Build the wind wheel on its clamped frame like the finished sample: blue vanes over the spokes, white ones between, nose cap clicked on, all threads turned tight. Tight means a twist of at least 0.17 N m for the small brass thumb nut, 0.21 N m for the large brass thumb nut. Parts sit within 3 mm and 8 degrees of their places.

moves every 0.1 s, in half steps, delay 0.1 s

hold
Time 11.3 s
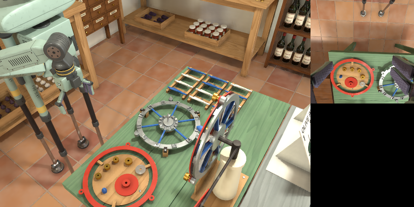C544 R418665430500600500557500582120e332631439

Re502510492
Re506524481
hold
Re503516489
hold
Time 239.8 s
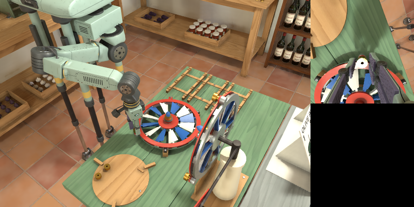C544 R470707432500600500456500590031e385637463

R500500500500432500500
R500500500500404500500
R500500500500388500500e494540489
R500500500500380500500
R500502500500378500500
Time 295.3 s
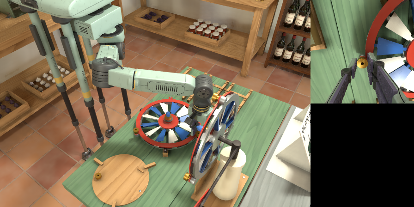C544 R536708424500600500435500576023e448640442

R501502502500520500508
hold
R500498500
R500498500500494500500
R500500500500464500500
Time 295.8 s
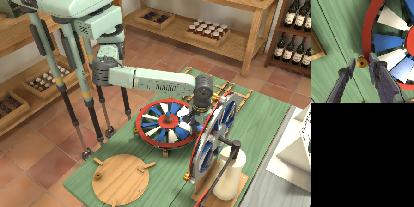C544 R536709424500600500444500583031e448639443

R500500500500430500500
R500500500500402500500
R499500498500388500500
R500500500500382500500
R500500500500378500500
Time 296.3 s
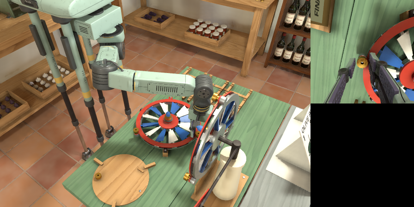C544 R536708424500600500401500514031e447643441

R500500500500380500500
R499500498500378500500
R500500500500378500500
R500502500500380500500
R500502500497380499500
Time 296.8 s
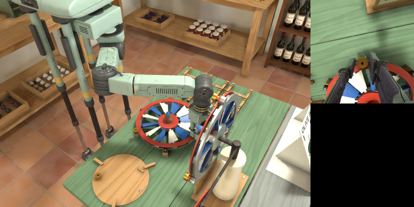C544 R536708424500600501431500427031e447647440

R500500500500378500500
R500500500500378500500
R500500500500378500500
R500500500500380500500
R500500500498382501500
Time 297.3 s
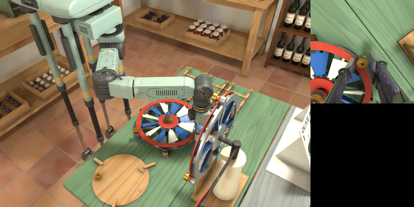C544 R536709424500600500542500409031e447652439

R500500500498380501500
R500500500500378500500
R500500500500380500500
R500500500500378500500
R500500500498378501500
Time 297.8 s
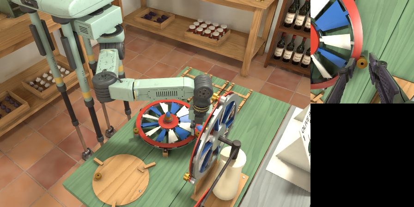C544 R536709424500600500598500483031e447654439

R500500500498380501500
R500500500500380500500
R500500500501386502500
R500500500500406500500
R500500500500430500482
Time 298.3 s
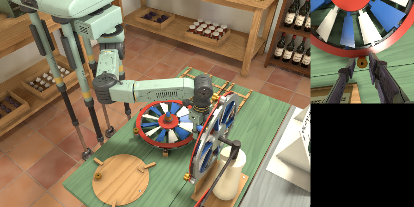C544 R536708424500600500565500576031e447656439

R500500500500460500500
R500500500
hold
hold
hold
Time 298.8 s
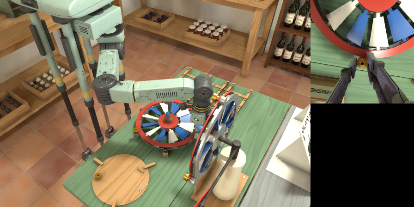C544 R536708424500600500545500590024e447657439

hold
hold
R501500502500536500500e500502500
R501500502500572500500
R501500502500600500500
R500500500500612500500
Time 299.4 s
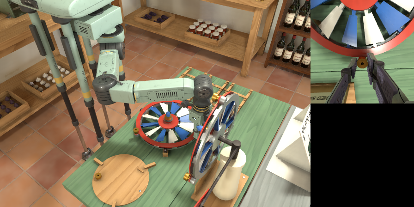C544 R536708424500600500577500564023e447656439

R500500500500620500500
R500500500500620500500
R500500500500622500500
R500500500500620500500e498494501
R500500500500618500500
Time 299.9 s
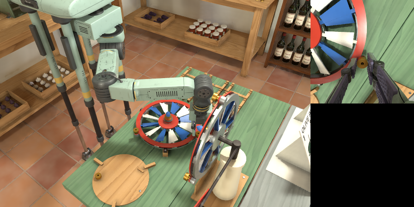C544 R536709424500600500593500464023e447654439

R500500500500620500500
R500502500500622500500
R500502500500622500500
R500502500500622500500
R500502500499618498500
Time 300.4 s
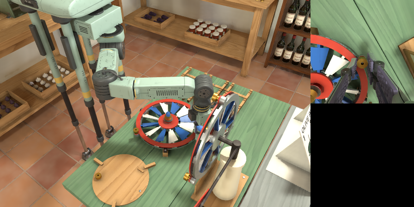C544 R536709424500600500524500403023e447652439

R500502500499618498500
R500502500500620500500
R500502500502622499500
R500502500502620499500e496492502
R500502500500618500500
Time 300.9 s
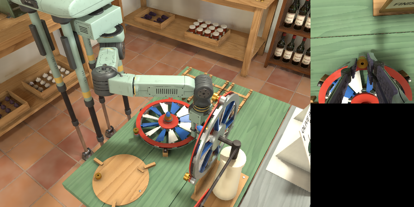C544 R536709424500600500427500431023e447648440

R500502500500620500500
R500502500500608500500
R500502500500600500500
R501502502502584499500
R501502502502570499500
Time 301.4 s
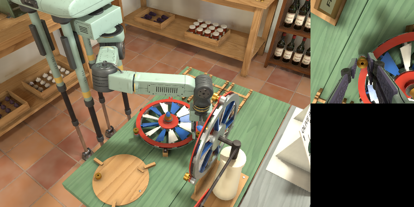C544 R536709424500600500402500521023e447644441

R500502500500556500500
R500502500500544500500
R500500500500532500500
R500500500500524500500
R501500502500514500500
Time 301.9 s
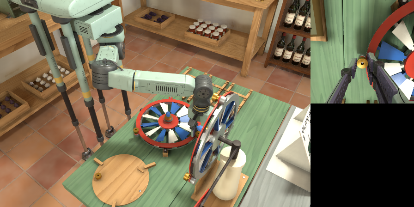C544 R536709424500600500419500559023e447641442

hold
hold
R501500502500502500510
R501500502500502500508
hold
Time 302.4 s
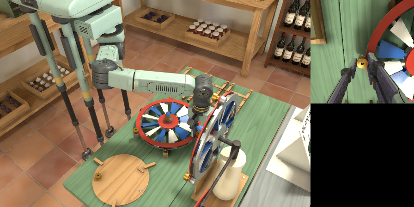C544 R536709424500600500421500561026e447641442

hold
R499500498
hold
hold
hold
R500492500
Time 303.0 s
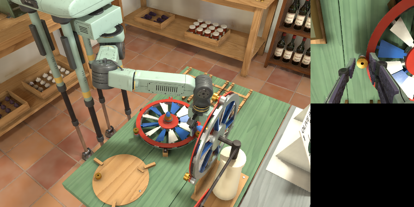C544 R536709424500600500421500561031e447641442

R496480500500496500500
R480460492500486500500
R460448485500472500500
R428454471500448500500
R400470461501426502507
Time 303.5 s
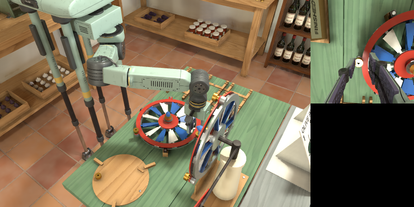C544 R528699421501600499410501544031e440637443

R380488453501412502500
R377498452501410502500
R372502450500406500500e399530511
R376500450500408500500e405532517
R373500450501406502500
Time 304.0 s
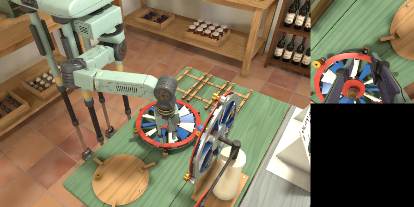C544 R497698409501600500406501467038e414643446

R373500450499406503500
R372502450499406503500
R372502450501406502500
R374502451501406502500
R373506450500406500500
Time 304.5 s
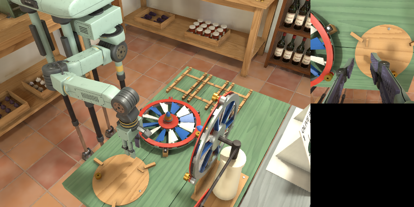C544 R467698398500600500453501411038e398648451

R376518450498408501500
R380536453499410503500
R396556458499422503500
R420564468498438501500
R453550480498462501500
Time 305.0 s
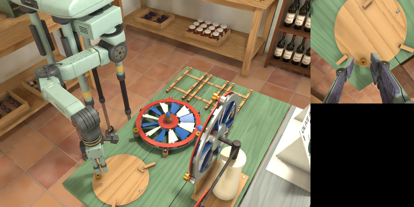C544 R436708385501600500530500405038e384658459

R480528492498482501500
R496512497
hold
R500500500
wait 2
R503506501501498502500
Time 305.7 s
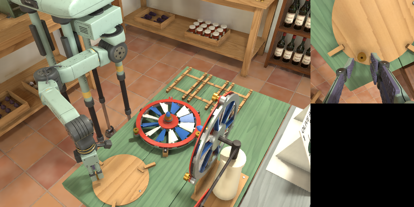C544 R433712384500600499538499407038e383660459

R504514503
R504522503
R500526500
R500524500
R500518500
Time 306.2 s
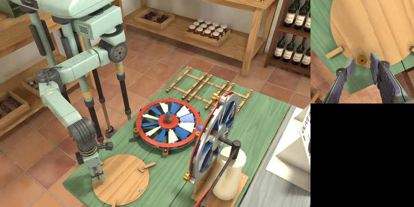C544 R434716385500600500539500408038e383662459

R500512500
R500506500500500500475
R500504500
hold
hold
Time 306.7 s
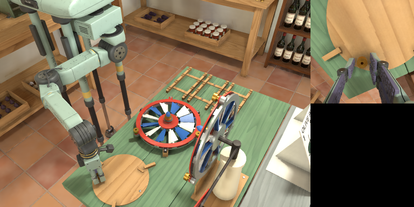C544 R434719385500600500539500408032e383663459

hold
hold
R500498500
R500490500
R503478505500496500500
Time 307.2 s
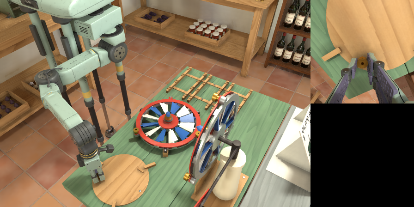C544 R434719385500600500539500408023e383663459

R514454518500484500500
R529432537500470500500
R549418562502448499500
R564418582503430501500
R573428595503420501500e499446512
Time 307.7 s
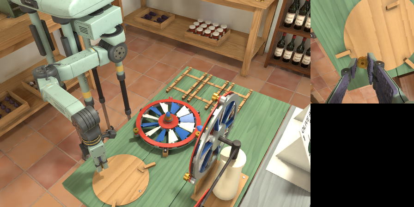C544 R441704394500600500562500422023e382655461

R580440603502416499500e501450511
R578466604502414499500
R579488601503414501500
R581498602503412501500e518480491
R582500603504414500500e523474488
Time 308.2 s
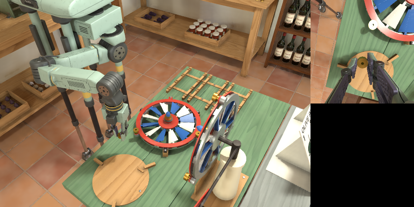C544 R461694419499600499599501485023e383647462

R580500604504412498500e530486480
R580502603502414499500
R579502601502414499500
R580502603502414499500
R580500604502414499500
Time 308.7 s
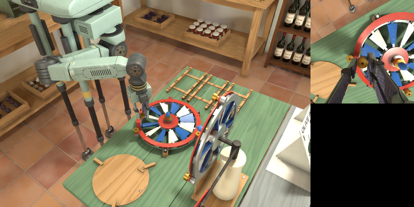C544 R481694445499600500582501558023e394646454

R581500604502414499500
R581500604502412499500
R579504601502414499500e608502461
R577514597502418499500e611504466
R573526595502422499500
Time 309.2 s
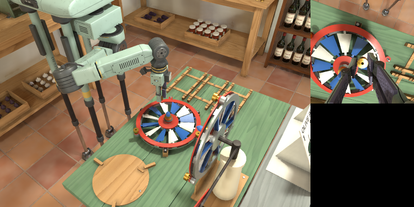C544 R502694472500600500519500598023e420647443

R557534574502438499500
R540536554502456499500
R521528527502476499500
R510518510
hold
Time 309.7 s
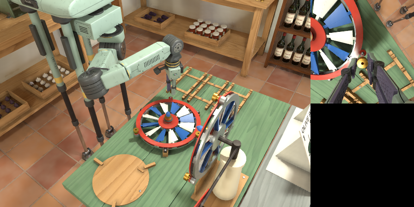C544 R513702486499600500477500597023e436651439

hold
hold
R496500500
R492502498
R489506497
